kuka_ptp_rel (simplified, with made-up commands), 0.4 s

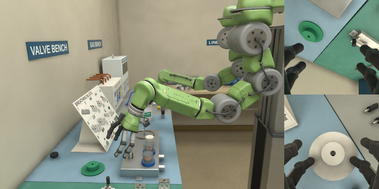R joints 18 -26 71 55 21 -75 111, 577 -361 970, 57 -19 -80, -32 -95 0, 100, tips 18 -58 147, 18 57 147, -18 41 146, -18 -40 146. L joints 15 -24 65 71 31 -100 -36, 549 328 1003, 48 12 -87, -57 79 -20, 96, tips 18 56 147, 18 -56 147, -18 -56 146, -18 56 146. Torso joints 807. Base. Camera 269 1069 1407, 22 -94 -25, -98 -21 -3

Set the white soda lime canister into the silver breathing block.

R: PTP_REL {A1 -0.09, A2 -0.94, A3 -0.08, A4 0.64, A5 -0.36, A6 0.75, A7 -0.16}
R: GRIP(114.0)
R: SET_thumb({thumb_x 0.0, thumb_y -1.8, thumb_z 0.0})
R: SET_index({index_x 0.0, index_y 1.9, index_z 0.1})
R: SET_middle({middle_x 0.0, middle_y 13.1, middle_z -4.0})
R: SET_ring({ring_x 0.0, ring_y 4.5, ring_z 1.0})
L: PTP_REL {A1 0.51, A2 -0.75, A3 0.31, A4 0.72, A5 0.48, A6 -0.16, A7 -0.34}
L: GRIP(96.1)
